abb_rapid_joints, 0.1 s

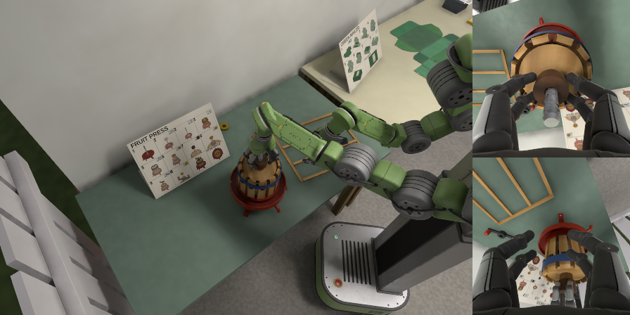R joints -10 -41 68 94 128 130 45, 438 -157 194, 32 -2 -95, -10 99 -6, 52, tips 19 -34 147, 18 34 146, -18 34 147, -18 -34 146. L joints -28 52 23 22 41 -120 -82, 623 -92 203, 0 -1 -100, 88 48 0, 46, tips 19 31 146, 18 -31 146, -18 -32 146, -18 31 146. Torso joints 778. Base. Camera 628 590 1220, 7 -56 -83, -99 -13 0
T_ROB_R: MoveAbsJ [-9.8,-40.6,68.4,93.7,128.5,129.8,44.9], vmax, fine, tool0;
T_ROB_R: g_MoveTo 52.1;
T_ROB_R: Set_thumb [18.9,-34.0,146.6];
T_ROB_R: Set_index [18.4,34.1,146.4];
T_ROB_R: Set_middle [-18.4,33.8,146.9];
T_ROB_R: Set_ring [-18.4,-33.9,146.4];
T_ROB_L: MoveAbsJ [-28.0,52.2,23.3,21.8,41.0,-119.7,-82.3], vmax, fine, tool0;
T_ROB_L: g_MoveTo 46.1;
T_ROB_L: Set_thumb [19.2,31.2,146.5];
T_ROB_L: Set_index [18.4,-30.9,146.1];
T_ROB_L: Set_middle [-18.4,-31.7,146.5];
T_ROB_L: Set_ring [-18.4,31.1,146.5];
Set_torso [777.6];
Set_base [0.0,0.0,0.0];

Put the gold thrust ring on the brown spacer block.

T_ROB_R: MoveAbsJ [-8.8,-38.3,67.7,91.1,126.8,129.3,46.3], vmax, fine, tool0;
T_ROB_R: g_MoveTo 52.7;
T_ROB_R: Set_thumb [18.9,-34.2,146.6];
T_ROB_R: Set_index [18.4,34.6,146.4];
T_ROB_R: Set_middle [-18.4,34.1,146.9];
T_ROB_R: Set_ring [-18.4,-34.2,146.5];
T_ROB_L: MoveAbsJ [-28.0,52.3,24.5,21.3,41.7,-121.0,-81.6], vmax, fine, tool0;
T_ROB_L: g_MoveTo 51.1;
T_ROB_L: Set_thumb [18.2,33.2,146.4];
T_ROB_L: Set_index [18.4,-33.6,146.1];
T_ROB_L: Set_middle [-18.4,-34.5,146.5];
T_ROB_L: Set_ring [-18.4,34.5,146.4];
